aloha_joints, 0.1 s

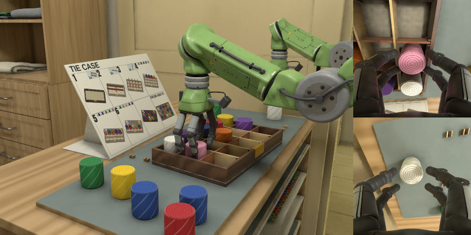R joints 32 -12 68 54 126 141 9, 443 -423 99, 0 0 -100, 10 99 0, 50, tips 18 -33 146, 18 33 146, -18 33 146, -18 -33 146. L joints -5 -10 54 69 121 147 30, 488 157 82, 0 0 -100, 10 99 0, 49, tips 19 32 146, 18 -33 146, -18 -33 146, -18 33 146. Torso joints 806. Base. Camera 110 889 386, 49 -83 -27, -86 -51 0
[-0.095, -0.182, 0.941, 1.206, 2.103, 2.574, 0.523, 0.39, 0.019, 0.032, 0.146, 0.018, -0.033, 0.146, -0.018, -0.033, 0.146, -0.018, 0.033, 0.146, 0.560, -0.207, 1.181, 0.941, 2.192, 2.461, 0.160, 0.39, 0.018, -0.033, 0.146, 0.018, 0.033, 0.146, -0.018, 0.033, 0.146, -0.018, -0.033, 0.146, 0.806, 0.000, 0.000, 0.000]

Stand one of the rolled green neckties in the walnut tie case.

[-0.086, -0.189, 1.038, 1.150, 2.036, 2.656, 0.447, 0.39, 0.019, 0.033, 0.146, 0.018, -0.033, 0.146, -0.018, -0.033, 0.146, -0.018, 0.033, 0.146, 0.560, -0.207, 1.180, 0.941, 2.192, 2.461, 0.160, 0.40, 0.019, -0.032, 0.146, 0.018, 0.033, 0.146, -0.018, 0.034, 0.146, -0.018, -0.033, 0.146, 0.806, 0.000, 0.000, 0.000]
